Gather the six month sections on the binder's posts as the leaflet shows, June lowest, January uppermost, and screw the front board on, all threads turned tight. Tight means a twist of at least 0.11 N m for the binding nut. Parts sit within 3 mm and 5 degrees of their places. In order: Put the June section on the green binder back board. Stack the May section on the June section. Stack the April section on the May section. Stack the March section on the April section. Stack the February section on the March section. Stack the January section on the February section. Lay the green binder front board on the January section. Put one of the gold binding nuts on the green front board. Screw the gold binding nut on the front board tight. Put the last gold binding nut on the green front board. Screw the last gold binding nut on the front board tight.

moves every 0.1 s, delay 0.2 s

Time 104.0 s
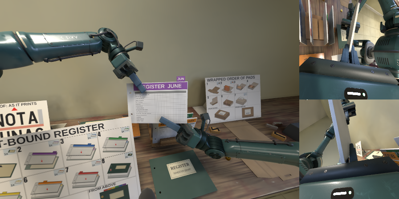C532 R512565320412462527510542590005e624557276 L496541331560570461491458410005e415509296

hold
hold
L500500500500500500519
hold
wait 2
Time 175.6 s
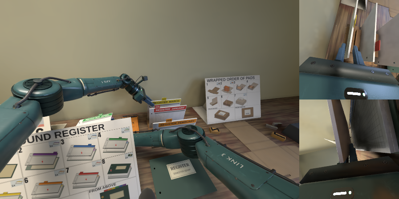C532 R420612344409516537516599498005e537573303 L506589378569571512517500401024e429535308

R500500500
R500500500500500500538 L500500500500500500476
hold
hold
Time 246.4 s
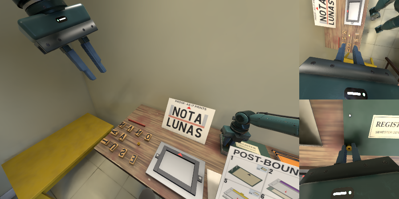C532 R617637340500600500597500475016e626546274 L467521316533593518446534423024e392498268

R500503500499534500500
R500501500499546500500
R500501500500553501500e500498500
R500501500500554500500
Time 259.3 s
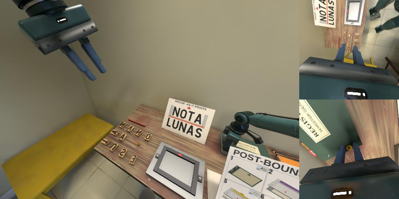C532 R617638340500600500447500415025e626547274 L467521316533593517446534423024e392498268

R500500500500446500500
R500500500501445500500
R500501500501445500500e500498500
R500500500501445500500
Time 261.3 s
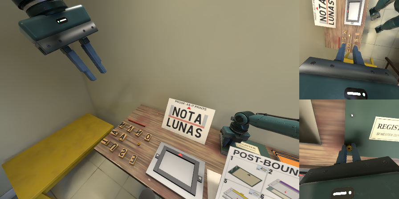C532 R616638340500600499598500480016e626549274 L467521316533593518446534423024e392498268

R500501500500525500500e500498500
R500501500500541500500
R500501500500551500500
R500501500500554500500e500498500
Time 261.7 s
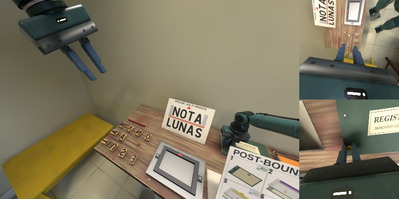C532 R617638340500600500584500446016e626548274 L467521316533593518446534423024e392498268

R500501500499555500500
R500501500499555500500
R500501500499555500500e499498502
R500501500500555500500
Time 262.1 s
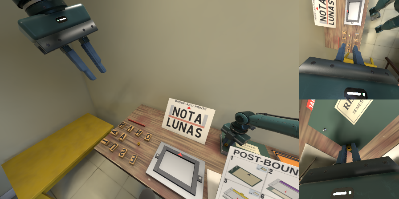C532 R617638340500600500528500404016e626548274 L467521316533593518446534423024e392498268

R500501500499555500500
R500501500499555500500
R500501500500555500500e499496503
R500501500500555500500
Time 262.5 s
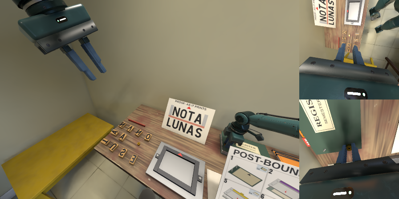C532 R617638340500600500448500414016e626547274 L467521316533593518446534423024e392498268

R500501500499555500500
R500501500499555500500
R500501500499555500500
R500501500500554500500e500498500
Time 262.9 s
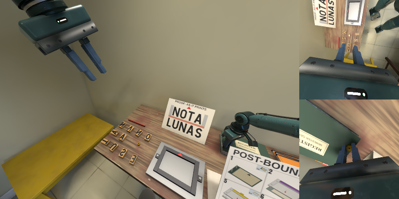C532 R617638340500600500400500490016e626547274 L467521316533593518446534423024e392498268

R500501500500554500500
R500501500499555500500
R500501500499555500500e499498502
R501501500500555500500
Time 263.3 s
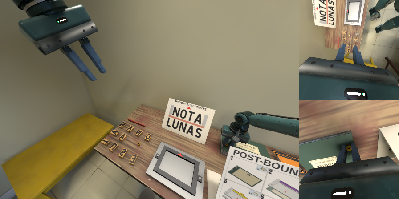C532 R616638340500600500425500566016e626547274 L467521316533593518446534423024e392498268

R501501500500555500500
R501501500499555500500
R501501500499555500500e499496501
R501501500499555500500
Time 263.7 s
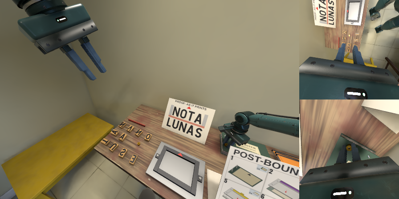C532 R616638340500600500497500600016e626546275 L467521316533593518446534423024e392498268

R501501500499555500500
R501501499499555500500
R501501499499543500500
R500501499499521500500e499497502
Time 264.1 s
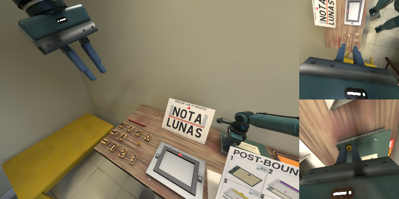C532 R617638340500600500564500577016e626545275 L467521316533593518446534423024e392498268

hold
hold
hold
R500500499500500500510
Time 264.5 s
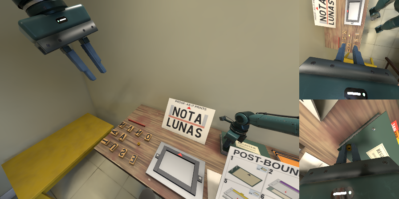C532 R617638340500600500583500556016e625545275 L467521316533593517446534423024e392498268

R500500499500500500509
hold
R500500501
R500500501500495500500
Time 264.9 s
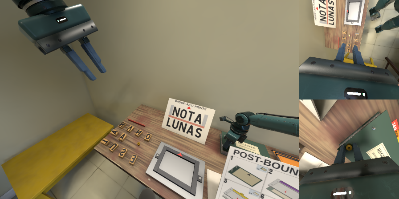C532 R617638340500600500583500556025e625545275 L467521316533593518446534423024e392498268

R500500500500488500500
R500500500500474500500
R500500500500458500500
R500500501500449500500e500501499
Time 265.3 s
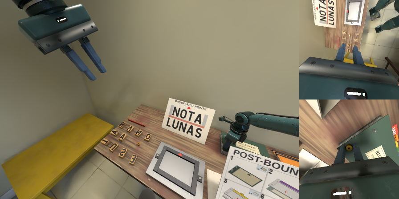C532 R617638340500600500570500571025e625545275 L467521316533593518446534423024e392498268

R500500500501446500500
R500500500501445500500e500500501
R500500499500445500500
R500499501500445500500
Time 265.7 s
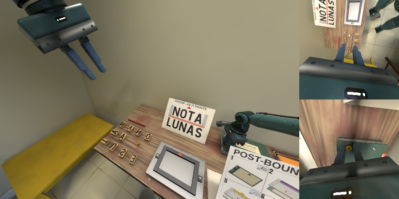C532 R617638340500600500509500600025e626546275 L467521316533593517446534423024e392498268

R500500500500445500500
R500500500501446500500e500498501
R500500500501446500500
R500500500500445500500
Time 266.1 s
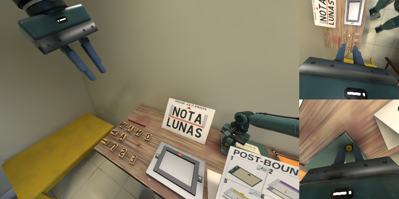C532 R616638340500600499433501574025e626546274 L467521316533593517446534423024e392498268

R500501500500445500500
R501500500500445500500
R501500500501445500500e500498501
R500500500501445500500
